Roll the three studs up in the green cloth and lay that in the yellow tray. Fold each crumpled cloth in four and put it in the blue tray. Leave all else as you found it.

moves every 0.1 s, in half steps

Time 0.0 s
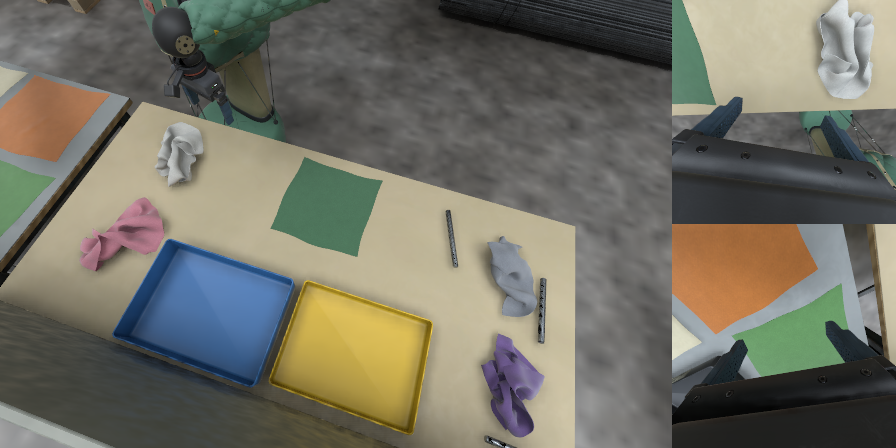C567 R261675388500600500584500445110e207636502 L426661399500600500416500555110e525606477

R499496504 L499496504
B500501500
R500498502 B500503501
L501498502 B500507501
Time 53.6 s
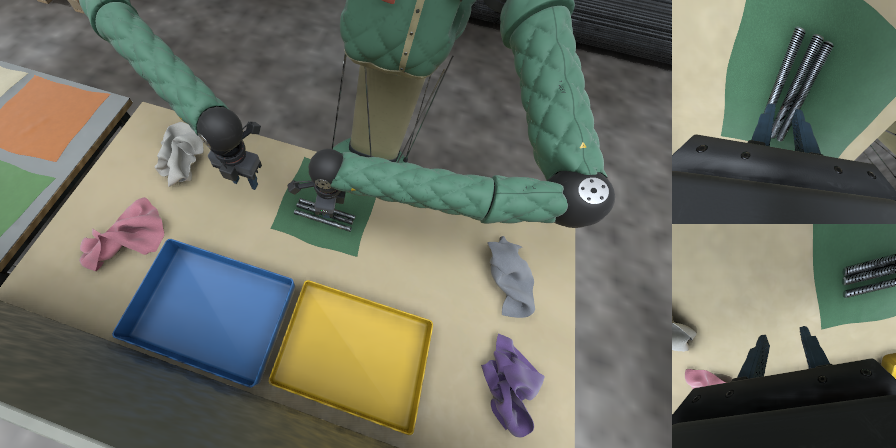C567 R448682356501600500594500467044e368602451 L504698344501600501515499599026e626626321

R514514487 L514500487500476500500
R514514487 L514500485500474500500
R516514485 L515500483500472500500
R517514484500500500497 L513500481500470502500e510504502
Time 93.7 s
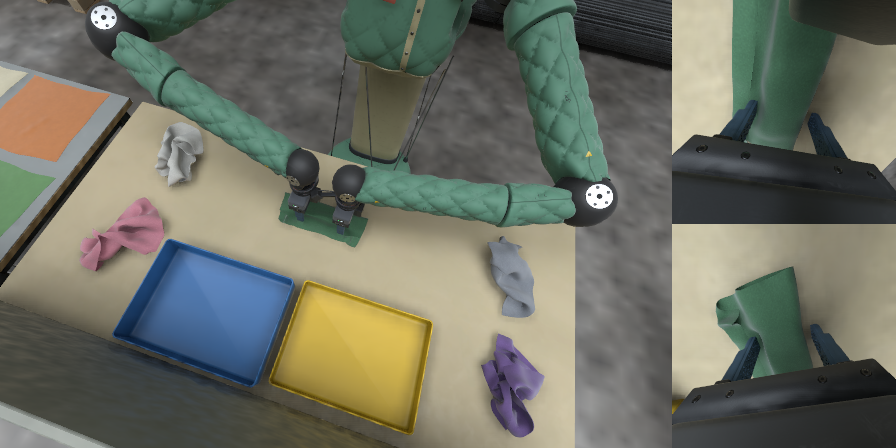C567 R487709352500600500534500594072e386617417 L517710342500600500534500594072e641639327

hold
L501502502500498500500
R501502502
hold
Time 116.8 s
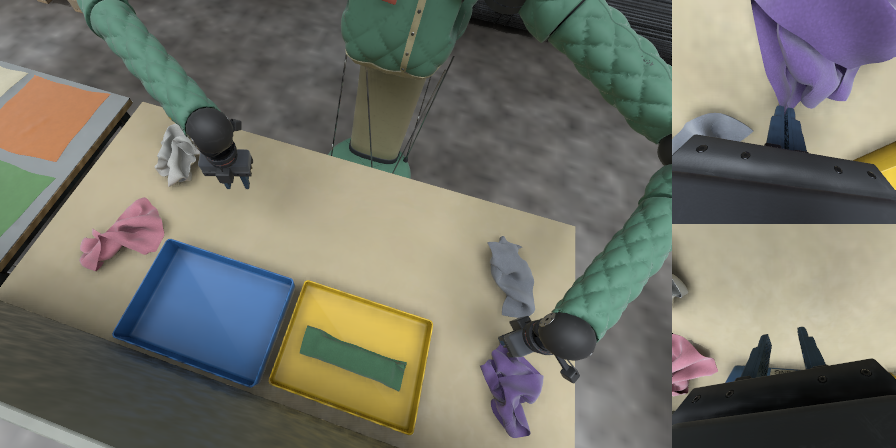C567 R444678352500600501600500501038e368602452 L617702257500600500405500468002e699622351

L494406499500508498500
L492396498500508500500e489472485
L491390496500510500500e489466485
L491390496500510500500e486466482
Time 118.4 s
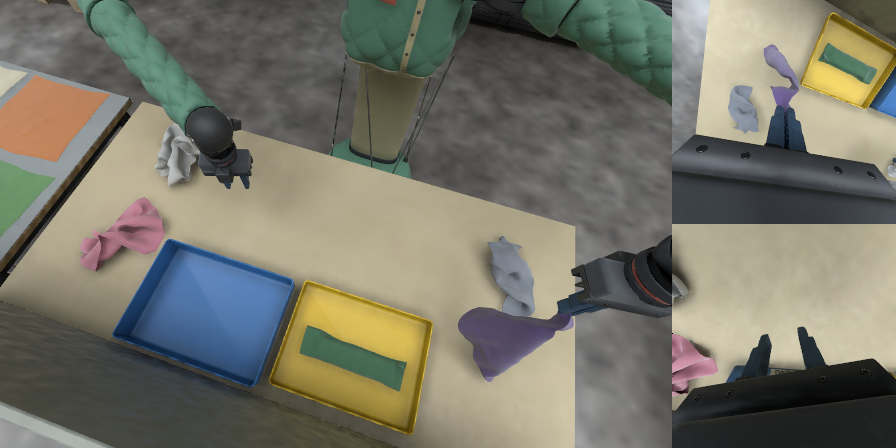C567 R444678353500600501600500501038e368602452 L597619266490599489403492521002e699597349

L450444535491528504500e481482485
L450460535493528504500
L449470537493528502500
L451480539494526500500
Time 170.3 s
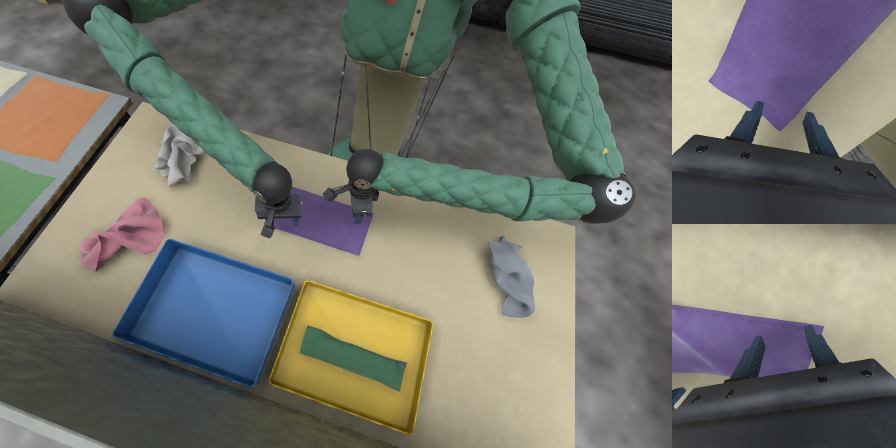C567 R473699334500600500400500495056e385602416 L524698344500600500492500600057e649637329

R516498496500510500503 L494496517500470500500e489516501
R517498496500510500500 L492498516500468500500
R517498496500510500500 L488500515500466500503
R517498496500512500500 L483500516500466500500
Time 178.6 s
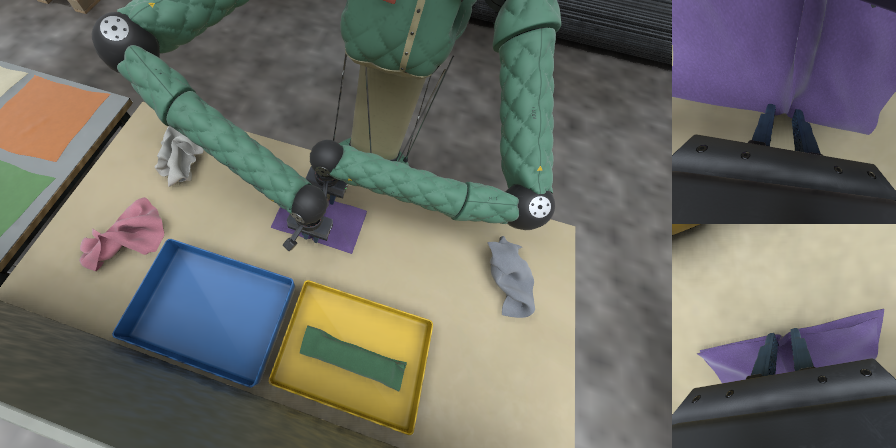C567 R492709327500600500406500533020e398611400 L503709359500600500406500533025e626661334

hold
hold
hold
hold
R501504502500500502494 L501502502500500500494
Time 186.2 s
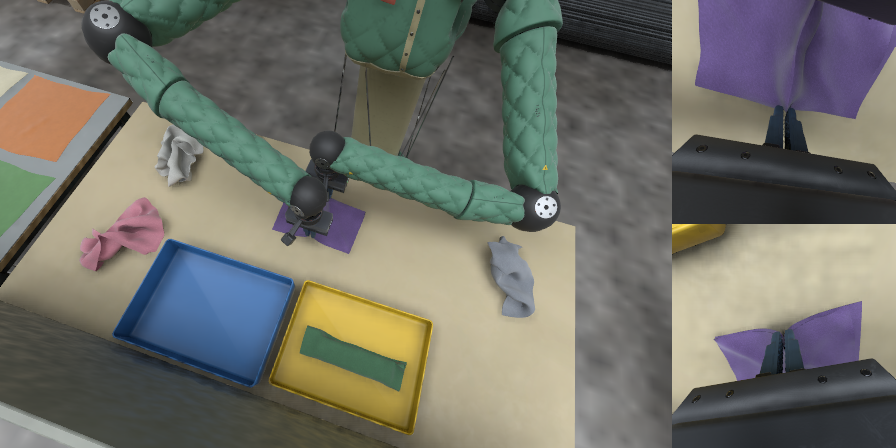C567 R492699328500600499406500533005e397606401 L503699359500600500405500533004e625656332

R498422501500502500500e495468503 L500424500500504500500
R493428496502506500500e495470503 L501428494500508500500
R489432493502512500500e498474501 L501432490500512500500
R484432490500516500500e495474505 L500432484500516500500e494480490
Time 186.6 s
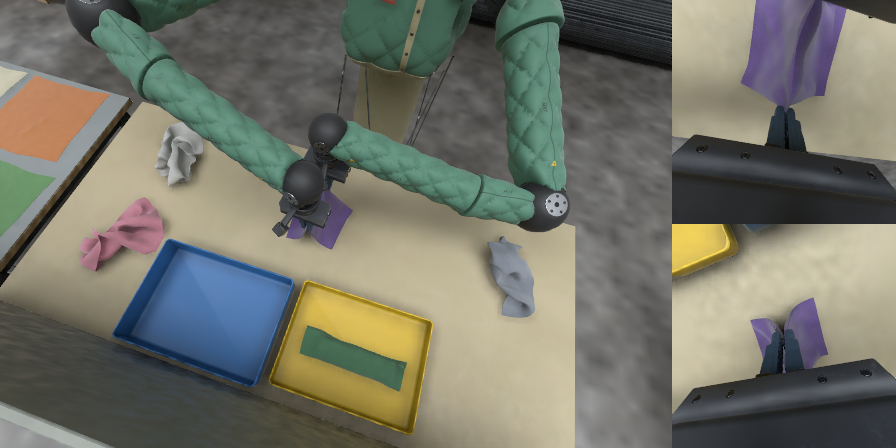C567 R490684327500600500408500539005e395598403 L503683357500600500408500539002e624648328

R480436489500518500500e494476507 L501436482500518500500e498430475
R478440488500520500500e494480507 L499440479500520500500e498408468
R471440482498524501500e494480509 L496440468498524500500e500428477
R466444479495528503500e494480509 L493446461496528501500
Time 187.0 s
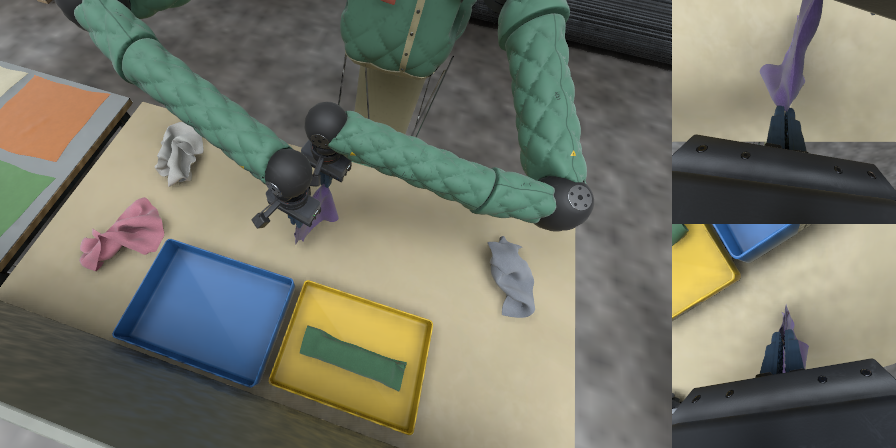C567 R484671323500600498416501554005e392592406 L502671351500600499416500554002e623634323

R461450476493532502500 L491448454491530502500
R459456473491534502500 L488456450491532502500
R459462473491532502500 L487464447491532502500
R463470474492530500500 L486470449492530500500
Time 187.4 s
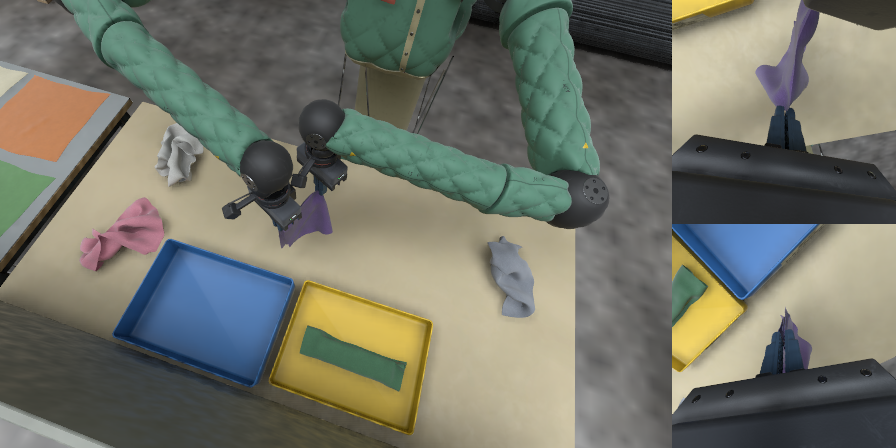C567 R475663317498600493431503572005e390587410 L499663340498600493431503572002e623625321

R462474472492530500500 L485474447492530500500
R460476469492530500500e500494502 L481476444490532499500
R460480469492530500500 L481480444490530499500
R462484470490530499500 L482484442492530500500e484478496
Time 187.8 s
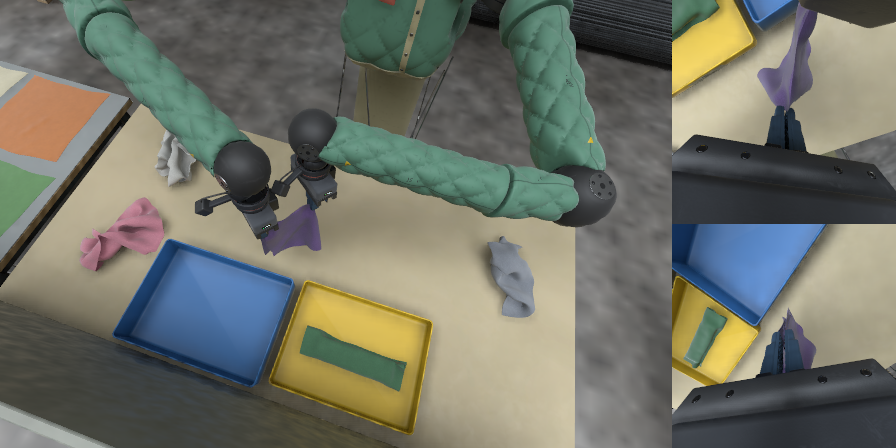C567 R465659310496599488450509586005e388585413 L494658327496599488449509586002e621620320

R464488470490528499500 L480486441492530500500e486480497
R464490470492528500500 L478490441490528499500e480484497
R464492470492530498500 L476492440490528499500
R464492470490530498500 L474494438490528498500
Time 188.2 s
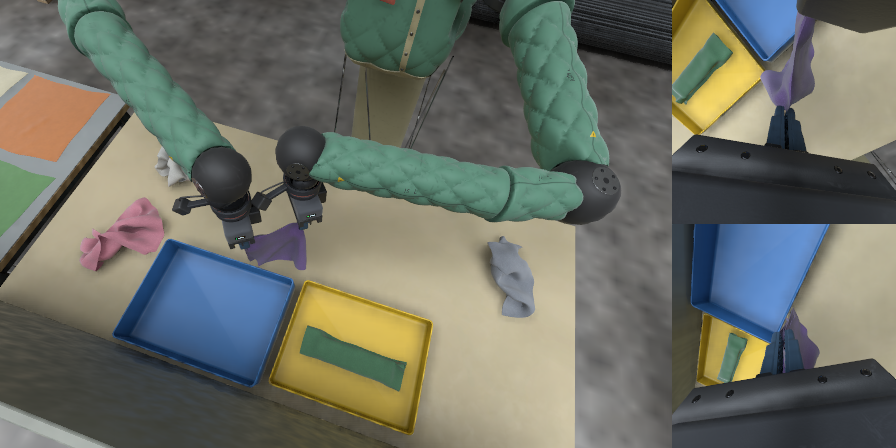C567 R457657303494598482470515594005e387585415 L488657314494598483469515594002e618615319

R464494470490528498500 L474494438490528498500
R464494470490526498500 L473494437490528498500
R467496469490526498500 L472494439490526498500
R471496468492524498500 L474496440490524498500
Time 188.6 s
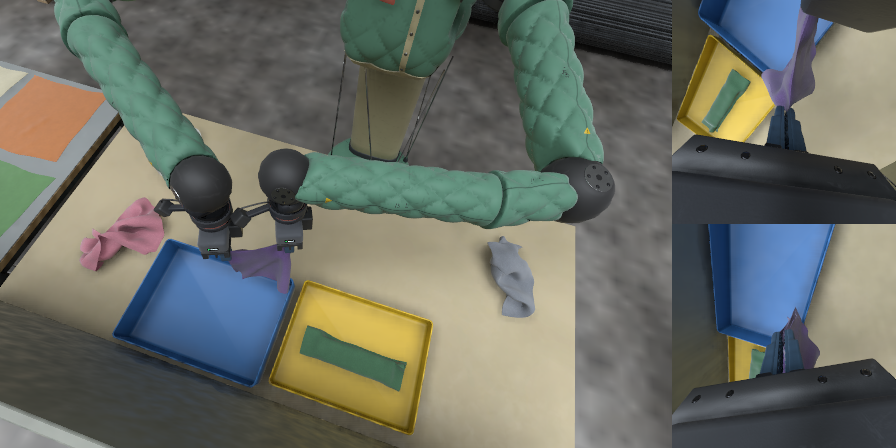C567 R449657296492597477489522597005e386587416 L482657300493597478489522597002e613612318

R471496466492524498500e513510481 L474496438492524498500e465508501
R474498465493524496500e513510481 L474498440492524498500
R473500466493522496500e514516479 L474502442491522496500
R473500466493522496500e513514481 L474502440491520496500
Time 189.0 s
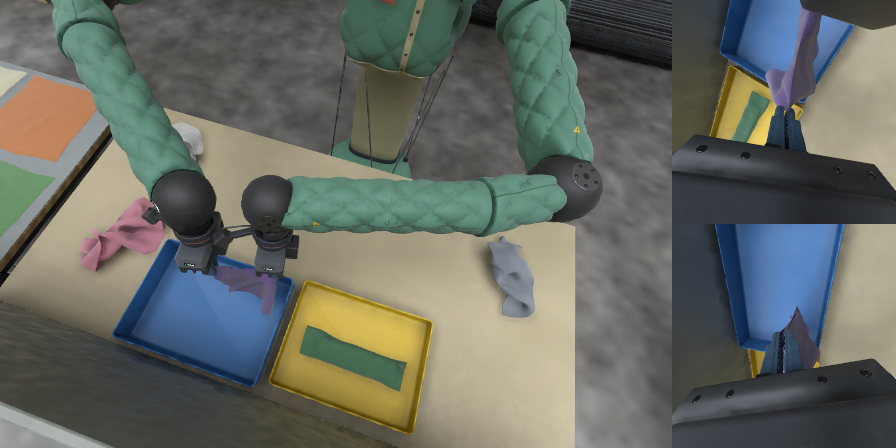C567 R442657288491596474507527596005e387588414 L475657286492596474507527596002e607611318

R474500463490520498500 L472502441492520498500
R479502462492518498500 L474502442492518498500
R479502460493516496500 L476502440492516498500
R480504458493514496500 L476504440492514498500
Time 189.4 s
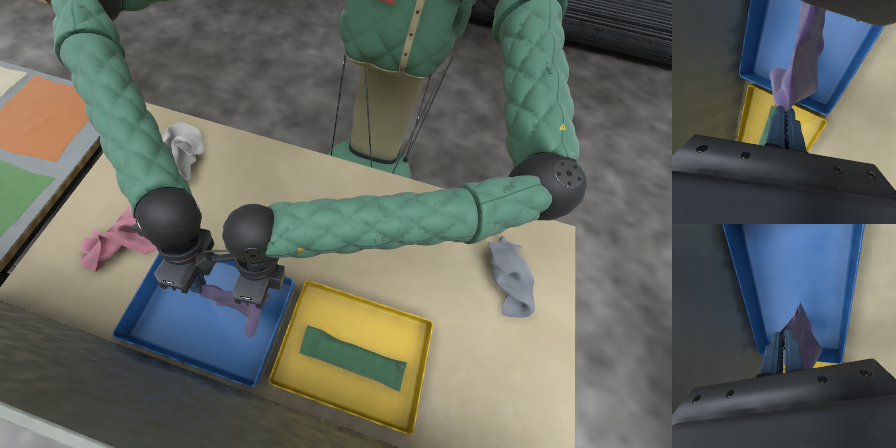C567 R437659279490595470521531593005e389589411 L469659272490595470520531593002e599610319

R478508457494514499500 L476506440494514499500
R478508455494514499500 L474508442494514499500
R479512453494512499500e534522457 L476512440494512499500
R479516451494508499500e536522457 L475516442494508499500e435506512
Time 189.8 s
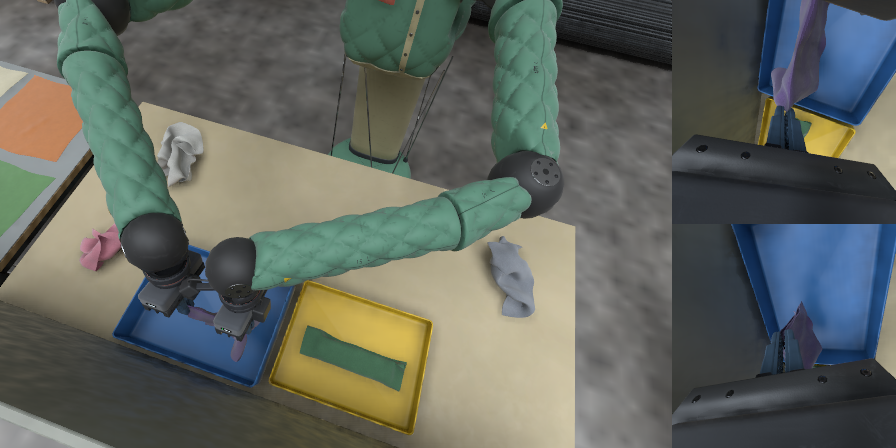C567 R431662269489594468530534589005e392592406 L463662259489594468529534589002e591610320

R480520449494504500500 L477520443494504500500
R480526448 L479526445494502500500
R482532450496502501500 L482534450
R486534457 L484532457496500501500
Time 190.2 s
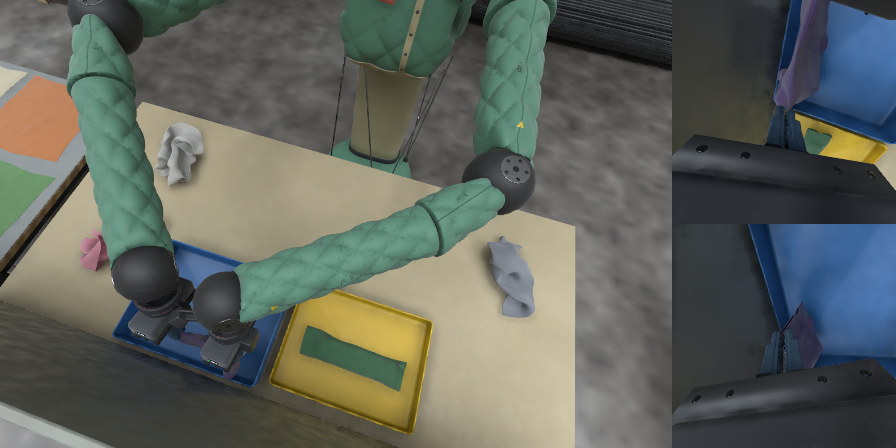C567 R426669258488593465531537588005e398597399 L458669247489593466531536588002e580612322

R493518478498500501500 L493520478
R501502494
L503494505500500502500
L503494505
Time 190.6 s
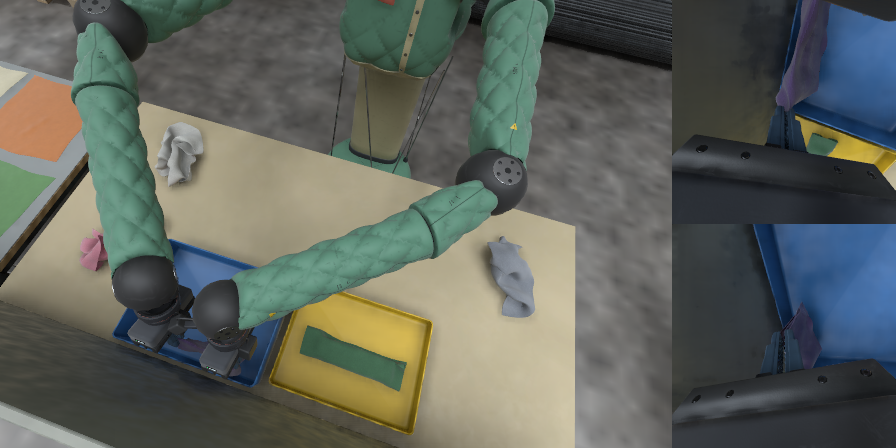C567 R426671256488593465531537588005e400599398 L457671245488593464531538588002e578613323

hold
hold
R502500500
R502498500 L502498500
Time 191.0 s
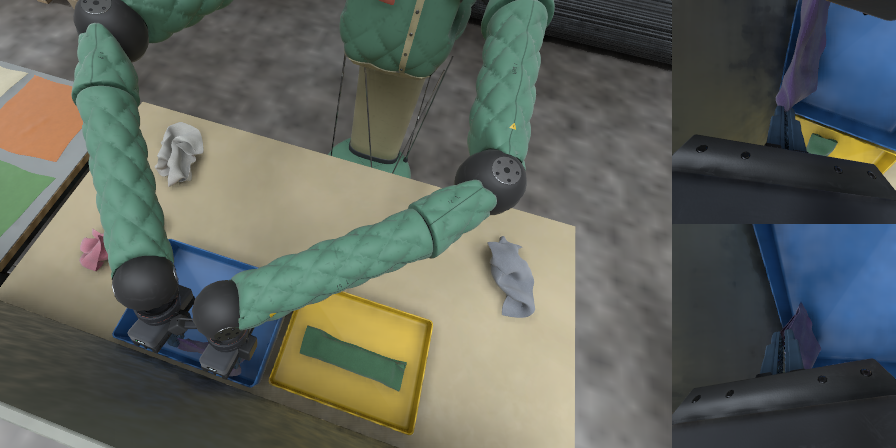C567 R426671256488593465531537587005e400599397 L457671245488593465530537588002e578614323

hold
hold
hold
hold
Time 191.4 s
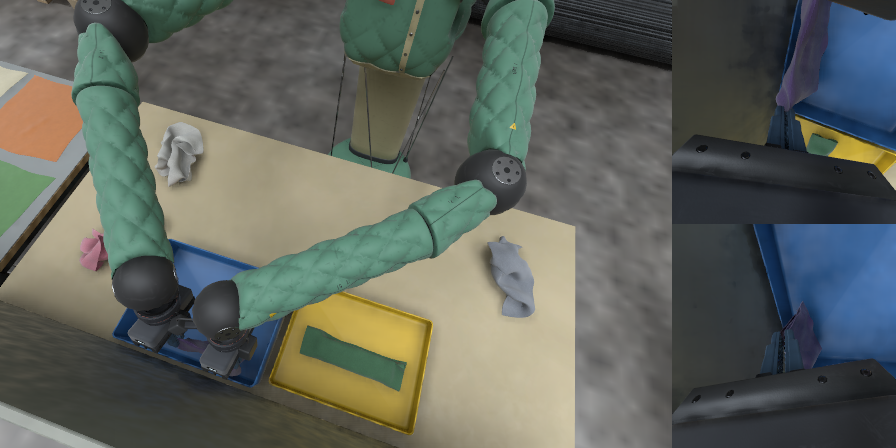C567 R426671256488593465531537587005e400599397 L457671245488593465530537588002e578614323

hold
hold
hold
hold
R502504492 L501504494
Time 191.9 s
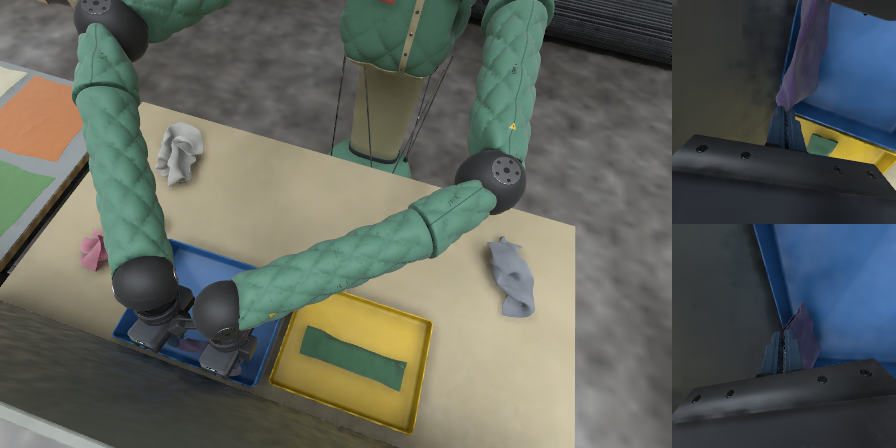C567 R426671256488593465531537587005e400599397 L457671245488593465530537588002e578614323

R501512486 L501512488
R505520495e527520474 L503520497
R509520513 L509520513
R512518534502500500500 L514518533502500500500
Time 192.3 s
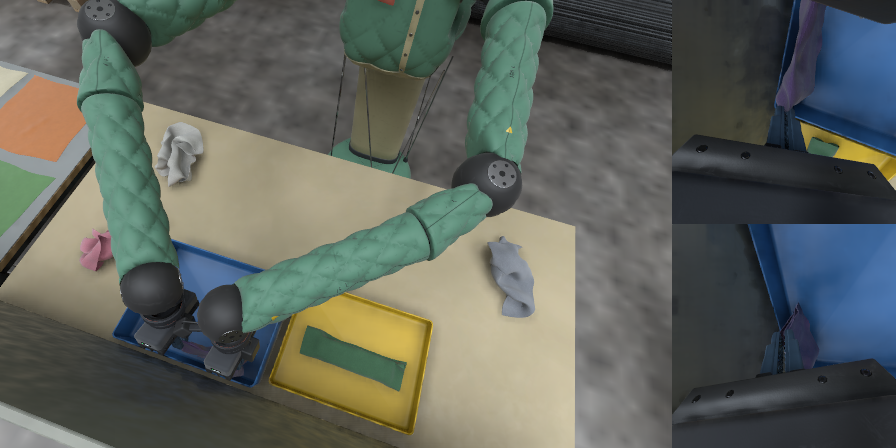C567 R426676255488593465531537588005e401600396 L457676244488593465530537588002e577616324

R517518546 L517518546e506518500
R517520548502500499500 L519524548502500499500
R516524543504500499500 L516526541504500499500
R515528537504500499500 L513528538504500499500
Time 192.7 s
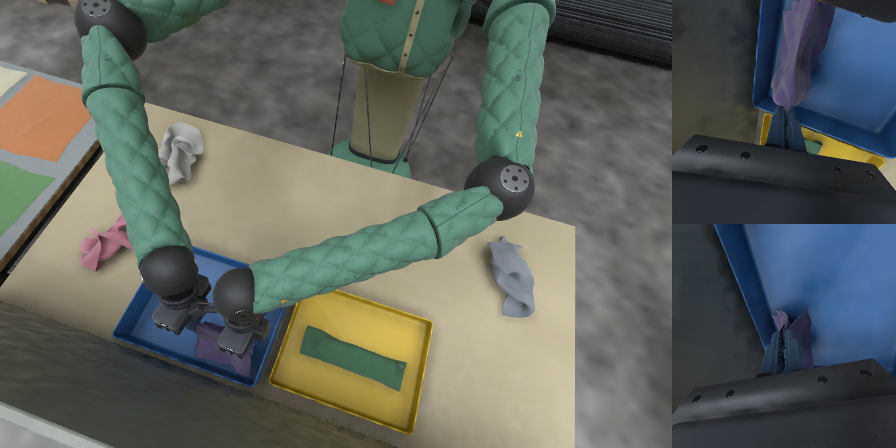C567 R430681265488594467531535588005e397602401 L461682255488594467530535589002e584619322

R513532536504500499500e502520500 L515532537504500499500
R513532536504500499500 L516530535505500497500
R515530537504500499500 L513530536505500497500
R513530536505500497500 L513530536504500499500
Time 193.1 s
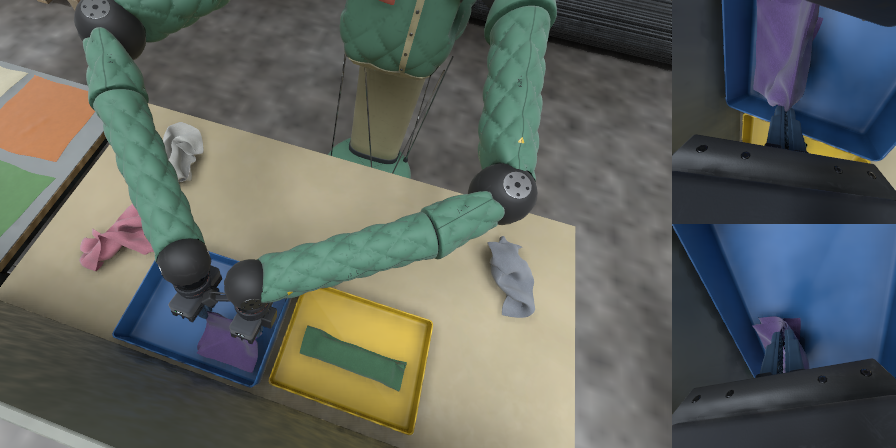C567 R432688271489595470531532589005e394604404 L463688261490595469531532589002e588623322

R513530536505500497500 L515530537504500499500
R514530534504500499500 L514530534506500500500
R516532535504500499500 L513534536506500500500
R514534534506500500500e508522494 L513536536504500499500
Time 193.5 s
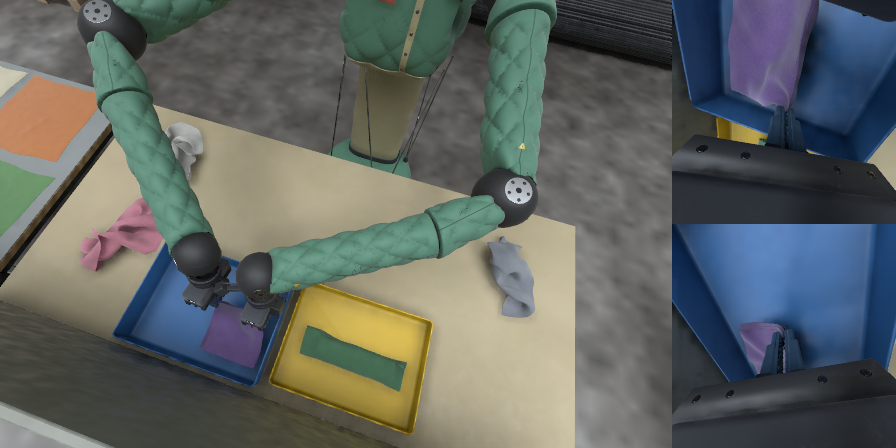C567 R435697280491596473532528590005e392608407 L466697270491596473531528591002e592628323

R512532534506500500500e508520494 L513530532504500499500
R513530532504500499500e508522494 L513530530505500497500
R511530532502500499500 L513530530
R510526527502500499500 L512526528502500499500
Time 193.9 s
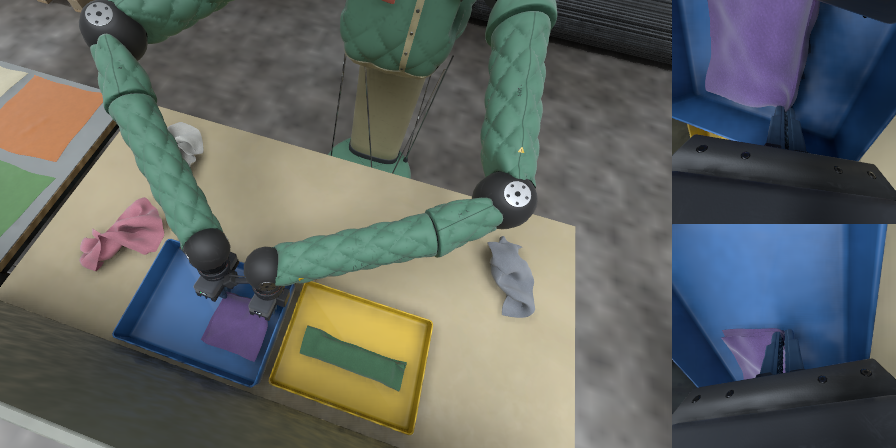C567 R437703286491597476532526591005e391610409 L468703275492597476531526591002e594632323

R509520521502500499500 L509520521
R507510512 L505510512502500500500
L503502505
hold
hold
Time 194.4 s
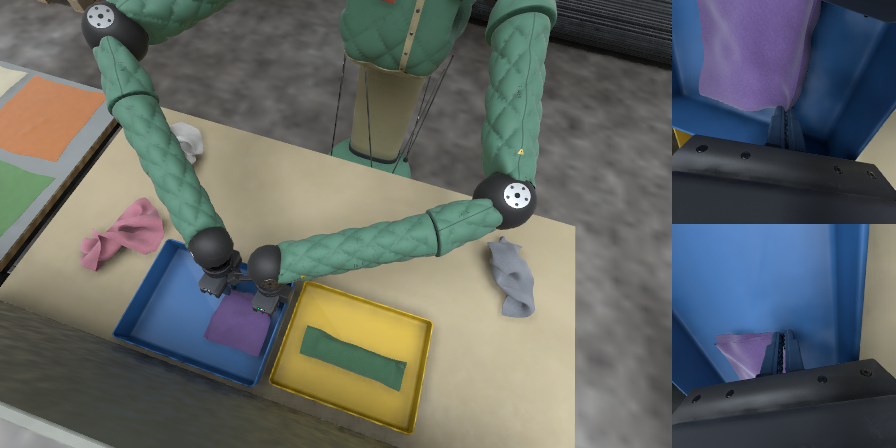C567 R438707289492597477532525591005e390612410 L469706278492597477531525592002e595634324

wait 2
R504494501
hold
R503494503
hold
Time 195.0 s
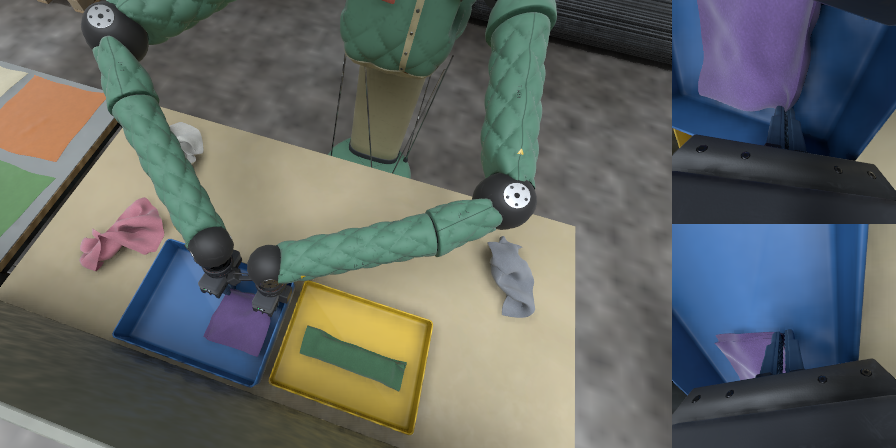C567 R438706289492597477532525591005e390612410 L469707278492597477531525592002e595634324

hold
R502496500
R501496502502500500504 L503498503502502499510
R503496505504500499500 L505498505504502499507
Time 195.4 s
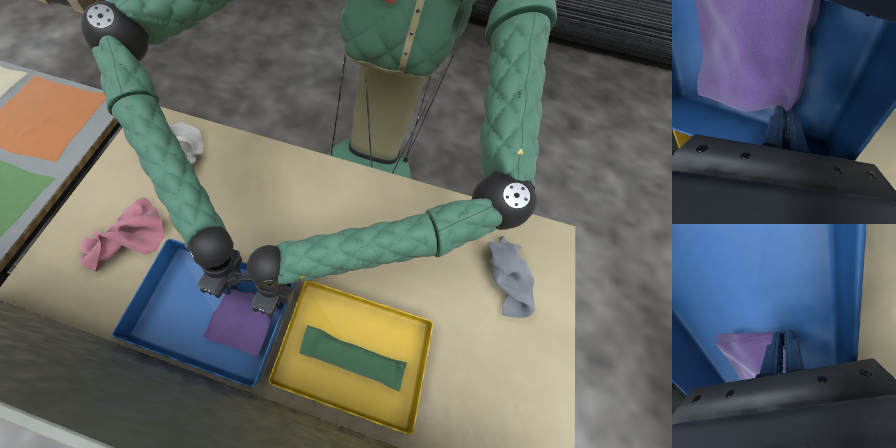C567 R438706289492597478532524592005e390612410 L469707278492597478532523592012e595634324

R505496505505500497512 L505496505506500500512
R505496505507500498500 L505494505507498498500
R502494507506500500509 L502494507505500497518
R502494507506500500500 L502496507504500499500
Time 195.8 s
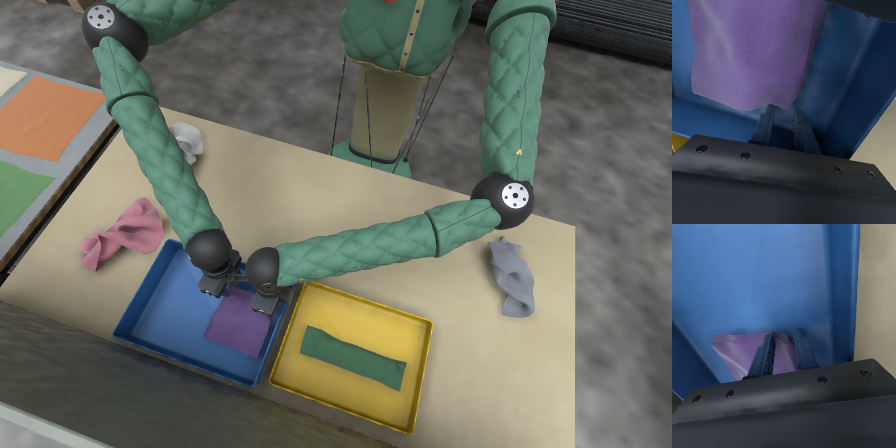C567 R438706290494598482533519593026e391612409 L469706279494598482532519593026e594634324

R503496505504500499500 L505496505504500499500
hold
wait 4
L501494502
hold
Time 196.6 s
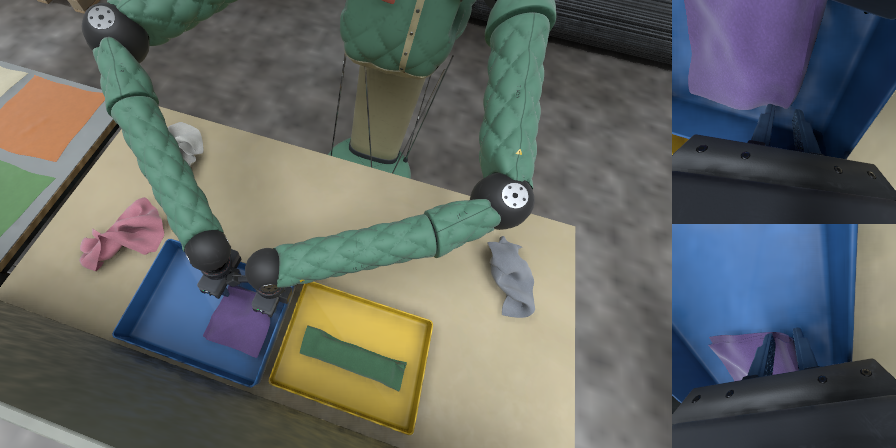C567 R438706290494598484533518593026e391612409 L470706279494598483532517593026e594634324

L504496501
hold
hold
R503474503502500499500 L503474505502500500500e484492498
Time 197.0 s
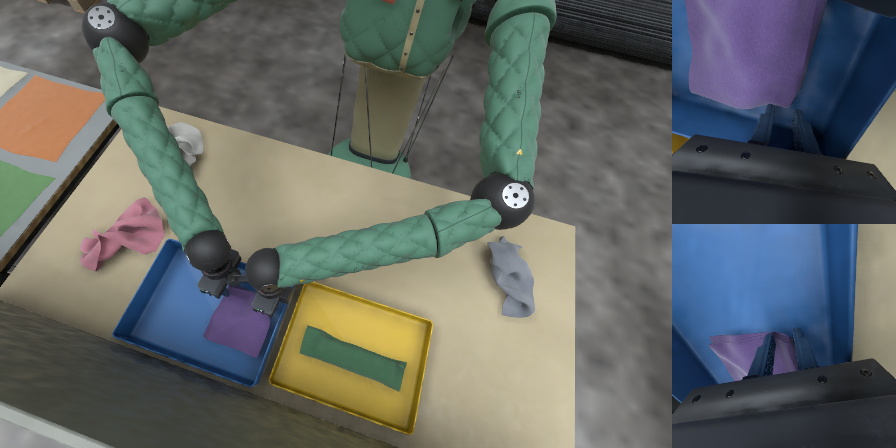C567 R438706290494598484533518593026e391612409 L470706279494598483532518593026e594634324

R505452505504500499503e507486489 L503452505504500499503
R504436507504500499500e507478487 L504436507505500497500
R504430509504500499500e504476493 L508430508505500497504
R499422510505500497500 L517422506506502500500
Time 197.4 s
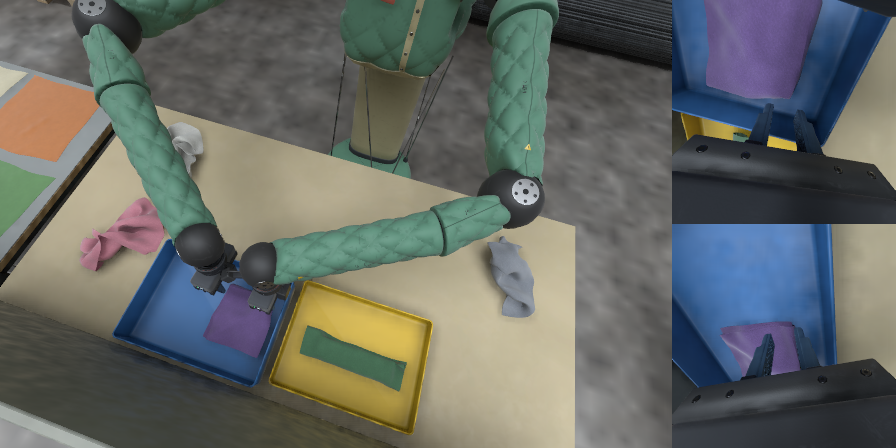C567 R439696291495599486533515593029e389605410 L470696280496599486532514594030e595627322

R499424514507500498500 L526422504506506500500
R499438514506500500500 L534440503505508497500
R499464518504500499500 L543468503505508497500
R500478523504500499503 L553482501503508497500
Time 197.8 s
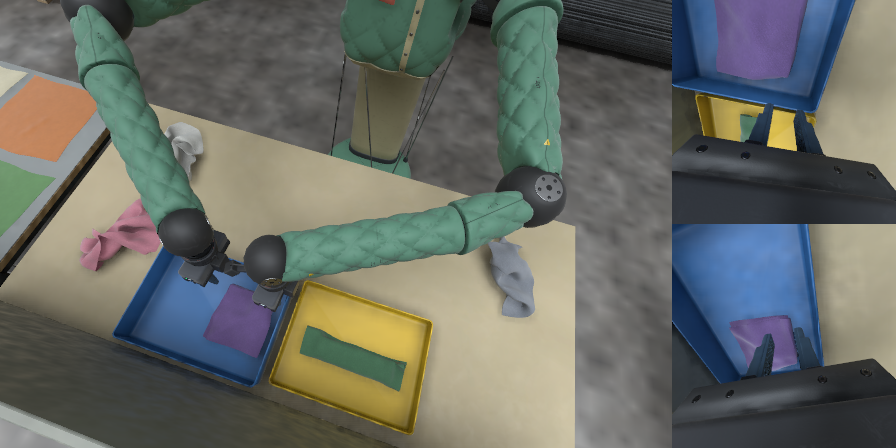C567 R438682294497599490533510594029e387600413 L477682281497599491537510592030e602622320

R501482527 L564488500502508499503e542494496
R502484532502500499500e497498503 L574490502502510499500
R501486535502500499503 L584490501502512499504
R501486535504500499500 L593492501504512499500
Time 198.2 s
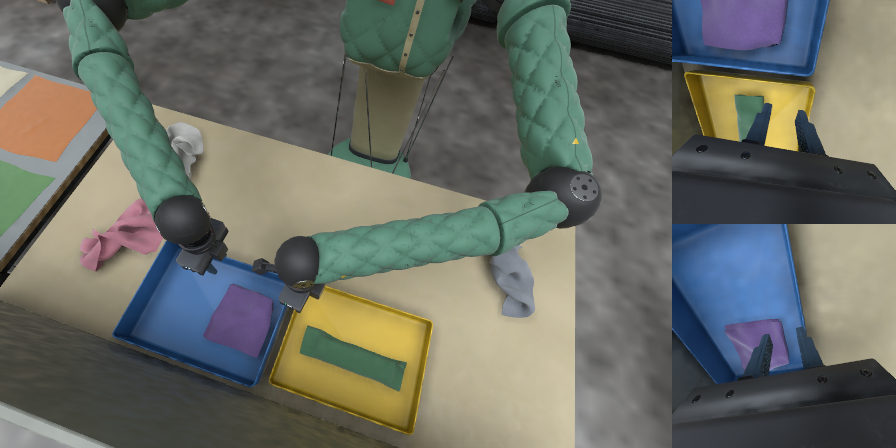C567 R438679301497600492533508594034e384598417 L493680281497600492544508589034e617620320

R503488538 L597494500504512499500
R502490540 L602494497502512499500
R502492542502500500500 L608494496501514496500
R502492542502500499500 L610494497503514497503e579492514
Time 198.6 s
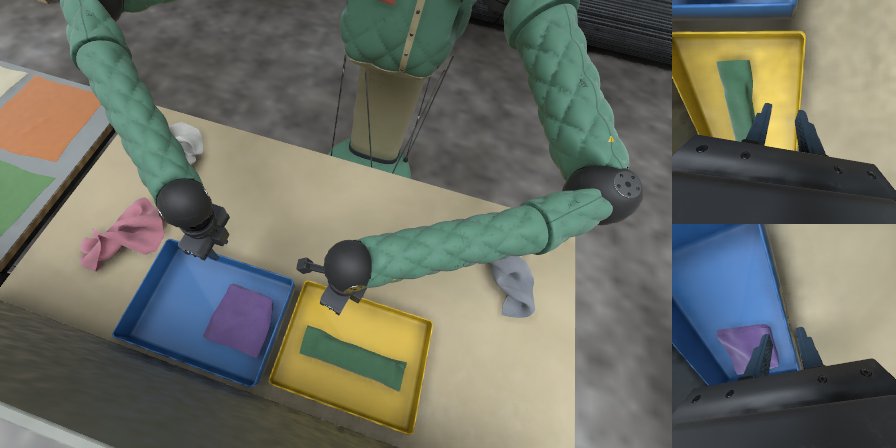C567 R438678308498600494533507594034e381598423 L511680280497600494551506586034e636620322

R504492542502500499503 L612494497502514499500
R504494540 L610494499502512499500
R504494540502500500500e494500509 L610498499502512499500
R505496538504500499500e495500505 L602498497502512499500
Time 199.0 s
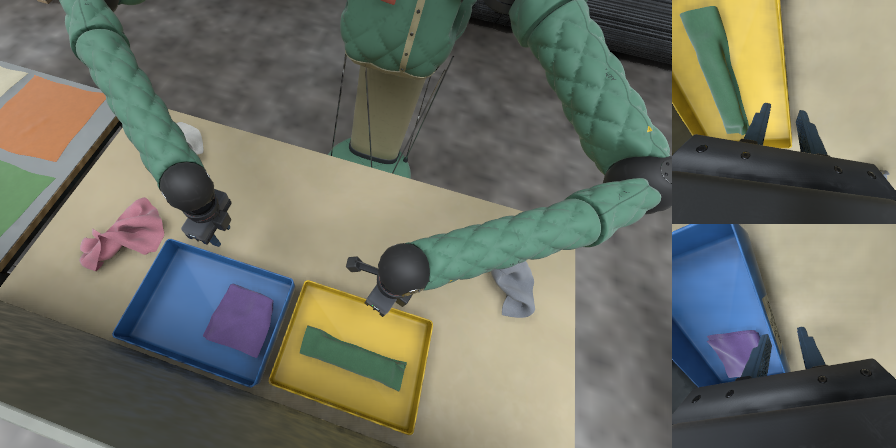C567 R438677317498600495533505594037e378597429 L538679279498600496561504579037e657618327

R503496536e497504505 L600498496502512499500
R503498536e494508507 L599500498502512499500
R506496534e494506507 L595500499502512499503
R503498536502500500500e496506509 L601506501500512498500
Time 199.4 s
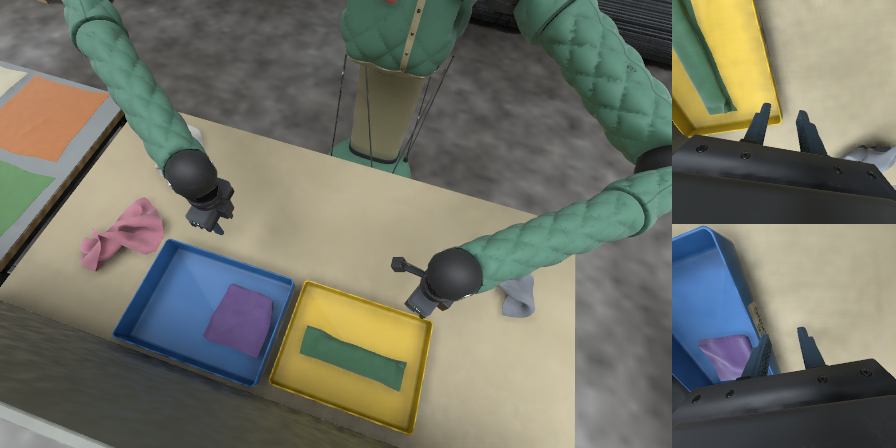C567 R439677325499600497533504594037e375597433 L559680278499600497568503573040e674616334

R505498536502500499503e496506509 L603512499500512500500
R505498536e496506509 L607516500502512500500
R505496538e495504511 L610518499502514499500
R505496538502500500500e496504509 L608520498500514498500
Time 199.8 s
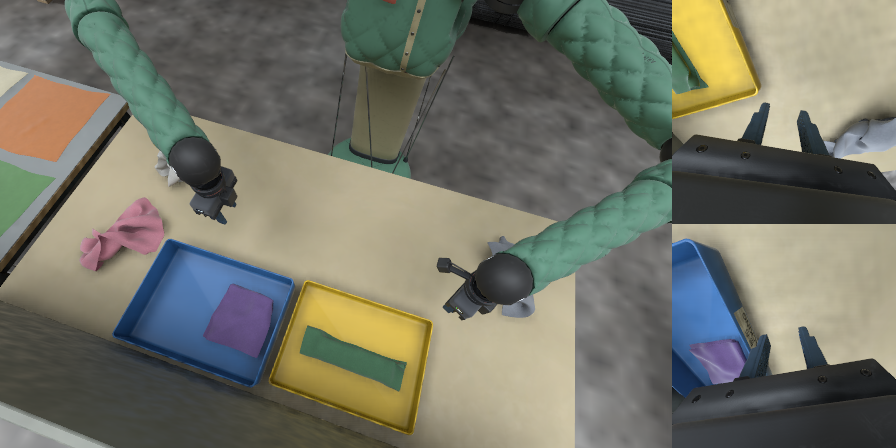C567 R440677331499600497533503594041e373596439 L579683278499600498574502567040e691615344

R505498536e499504504 L605522500500512498500
R503500536502500499500 L603522499502512499500
R501500535 L599524498502512500500
R502498532 L591522498500510500500
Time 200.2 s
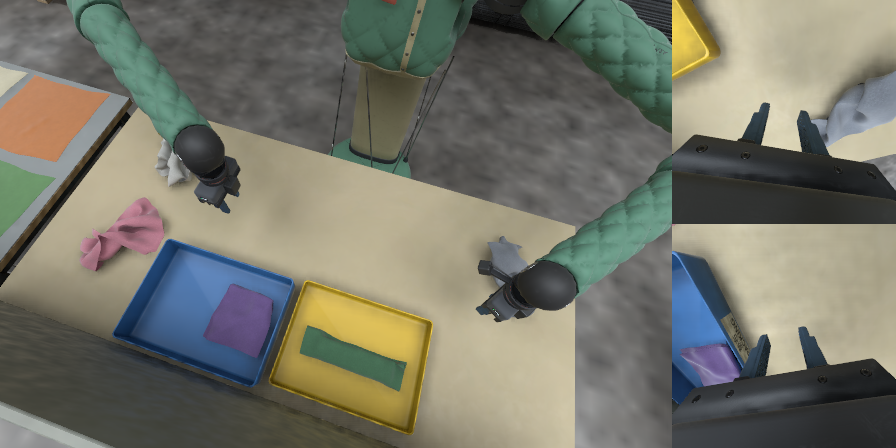C567 R441677340499600499533501594040e371597443 L605689277499600499581501559040e704615355

R505498530502500500500 L586520501500508498503e528498528
R503498528 L578520501500508498500e525496525
R502498525 L568516501500508500500e521496522
R501498521 L555514502500506500500
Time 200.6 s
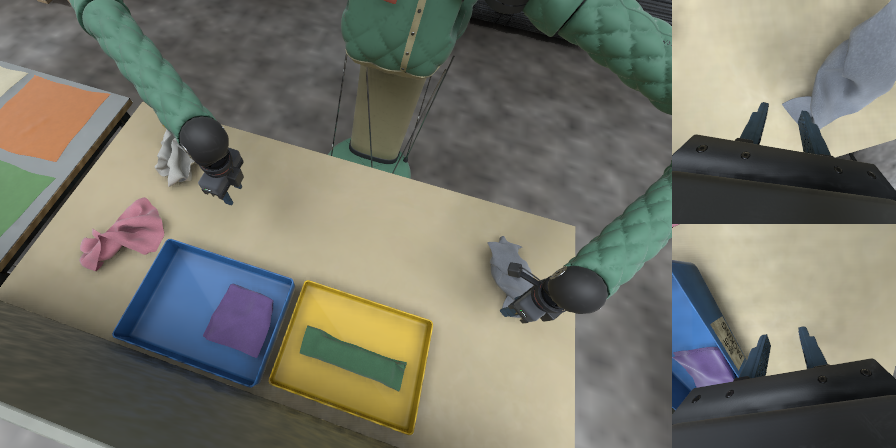C567 R442677345499600500533501594040e370597447 L620694276500600500584500554043e712613363

R500498516 L541506502500506498500
R499498510 L524502502
hold
hold
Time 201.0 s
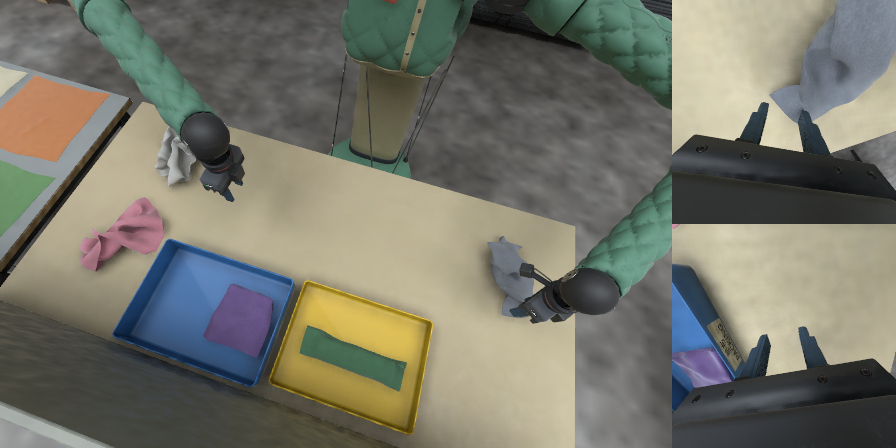C567 R443677347499600500533501594040e369597448 L628696276500600500586500551043e714613365

hold
hold
L500496502
R497498503 L498496501
R495500505 L495496503
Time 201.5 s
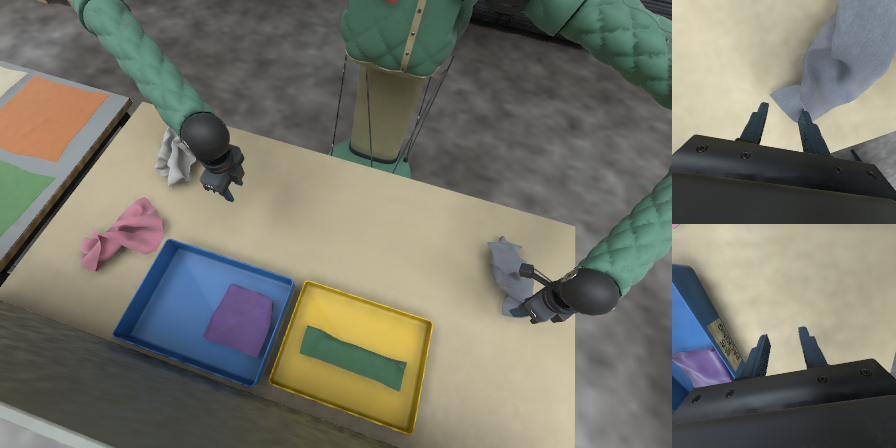C567 R442677347499600500533501594040e369597448 L628696276500600500586500551043e714613365

hold
hold
hold
L500510502
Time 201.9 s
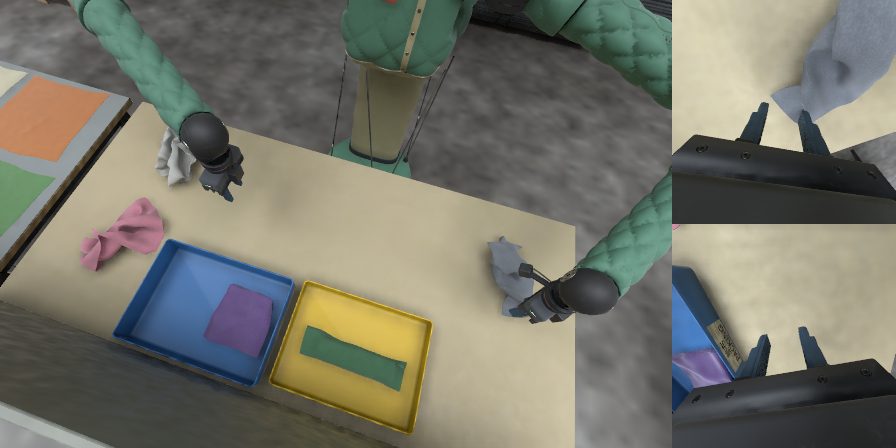C567 R442677347499600500533501594040e369597448 L627696276500600500586500551043e714613365

L499524504
L497534503
L495538503
L497534503
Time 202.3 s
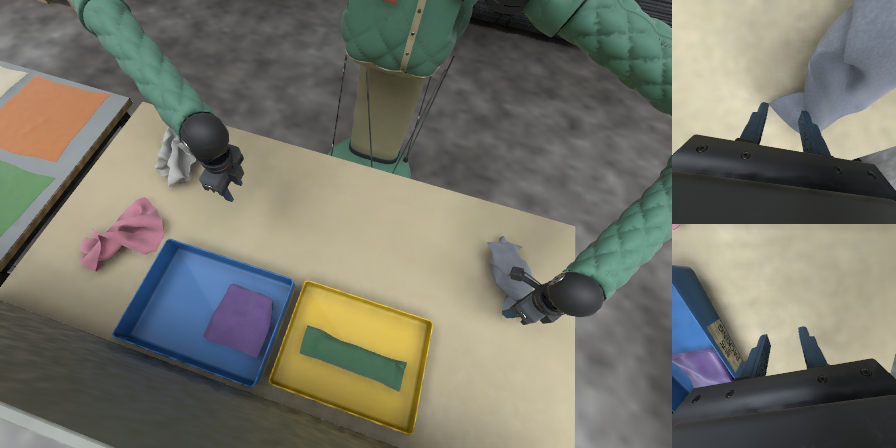C567 R442677347499600500533501594040e369597448 L627704276500600500586500551043e713615364

L497528503
L499520504
L500516502
L500510502
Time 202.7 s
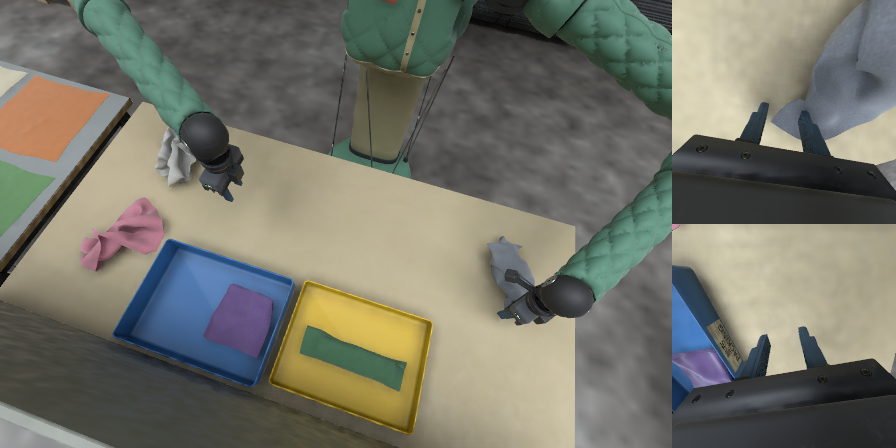C567 R442677348499600500533501594040e369597448 L627709276500600500586500551043e712617364

L500506502
hold
L500504502
hold
hold
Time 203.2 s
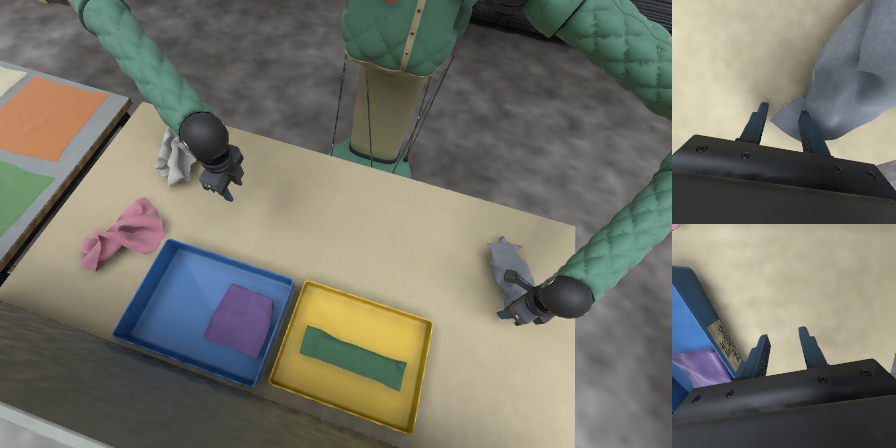C567 R442677348499600500533501594040e369597448 L627709276501600501586499551043e712618363

L499504504500500502494
L501504504
hold
hold
